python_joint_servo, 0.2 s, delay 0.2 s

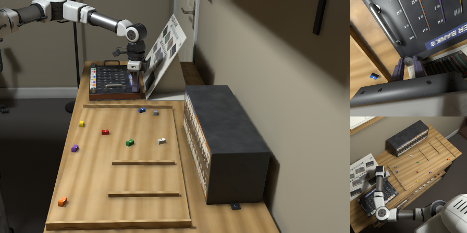R joints -67 94 99 94 86 81 159, 747 191 850, 0 0 -100, 9 100 0, 24. Torso joints 626. Base. Camera 874 -1287 1462, 2 89 -45, 100 0 5
arm.servo_j([-1.167, 1.648, 1.728, 1.639, 1.506, 1.414, 2.775])
arm.gripper.move(0.024)
torso.move(0.626)
base.move(0.000, 0.000, 0.000)

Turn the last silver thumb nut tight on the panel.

arm.servo_j([-1.164, 1.645, 1.726, 1.633, 1.499, 1.417, 2.789])
arm.gripper.move(0.039)
